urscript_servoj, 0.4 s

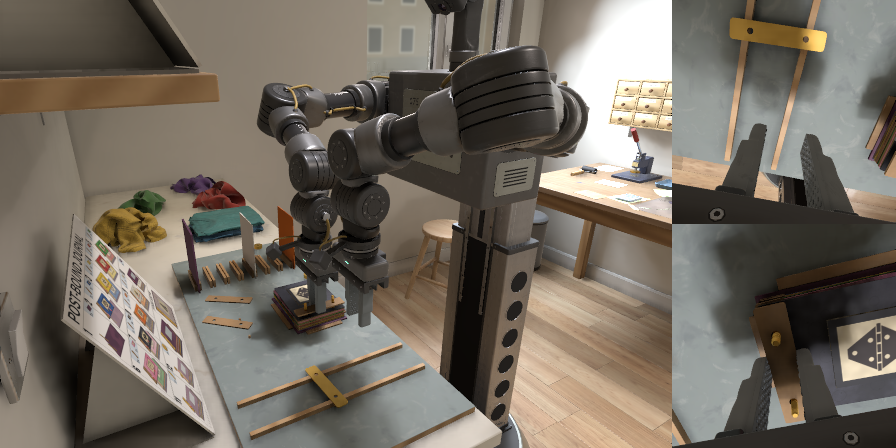R joints 93 -12 -113 83 -67 6 5, 462 65 883, 0 0 -100, 0 -100 0, 23. L joints 105 32 -116 119 -68 2 -5, 456 226 947, 0 0 -100, 0 -100 0, 31. Torso joints 762. Base. Camera 790 785 1371, -43 -83 -36, -88 47 -1
servoj([1.6287, -0.2117, -1.9730, 1.4451, -1.1625, 0.1085, 0.0959]) # right
rq_move(202) # right
servoj([1.8261, 0.5572, -2.0308, 2.0802, -1.1842, 0.0312, -0.0873]) # left
rq_move(184) # left
set_torso([0.762])
set_base([0.000, 0.000, 0.0000])

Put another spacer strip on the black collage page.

servoj([1.6107, -0.2161, -1.9852, 1.4306, -1.1531, 0.0965, 0.0881]) # right
rq_move(255) # right
set_base([0.000, 0.000, -0.0002])
